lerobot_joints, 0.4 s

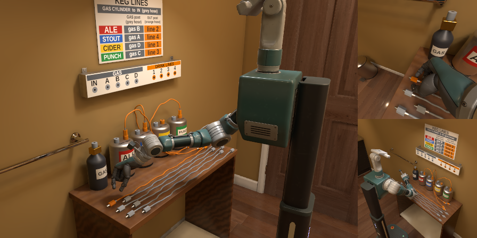R joints 39 6 -63 79 16 -55 81, 560 196 89, -3 55 -84, 99 -8 -9, 13, tips 15 27 124, 15 66 125, 6 43 74, -10 40 66, -22 39 59. Torso joints 785. Base. Camera -152 961 727, 46 -83 -32, -87 -49 1
{"j1.pos": 39.0, "j2.pos": 5.7, "j3.pos": -62.6, "j4.pos": 79.4, "j5.pos": 16.2, "j6.pos": -55.0, "j7.pos": 81.4, "grip.pos": 13, "thumb_x.pos": 14.6, "thumb_y.pos": 27.1, "thumb_z.pos": 124.3, "index_x.pos": 15.2, "index_y.pos": 65.9, "index_z.pos": 125.1, "middle_x.pos": 6.5, "middle_y.pos": 43.3, "middle_z.pos": 73.7, "ring_x.pos": -9.6, "ring_y.pos": 40.2, "ring_z.pos": 65.8, "little_x.pos": -21.6, "little_y.pos": 38.9, "little_z.pos": 59.2, "t1.pos": 785.3, "forward.pos": 0.0, "left.pos": 0.0, "turn_left.pos": 0.0}

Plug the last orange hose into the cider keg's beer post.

{"j1.pos": 37.6, "j2.pos": 3.6, "j3.pos": -61.9, "j4.pos": 71.2, "j5.pos": 16.9, "j6.pos": -47.8, "j7.pos": 83.9, "grip.pos": 13, "thumb_x.pos": 14.1, "thumb_y.pos": 27.7, "thumb_z.pos": 124.3, "index_x.pos": 15.0, "index_y.pos": 65.5, "index_z.pos": 125.1, "middle_x.pos": 6.6, "middle_y.pos": 44.0, "middle_z.pos": 73.4, "ring_x.pos": -9.6, "ring_y.pos": 40.1, "ring_z.pos": 65.8, "little_x.pos": -21.3, "little_y.pos": 38.7, "little_z.pos": 58.5, "t1.pos": 785.7, "forward.pos": 0.0, "left.pos": 0.0, "turn_left.pos": 0.0}
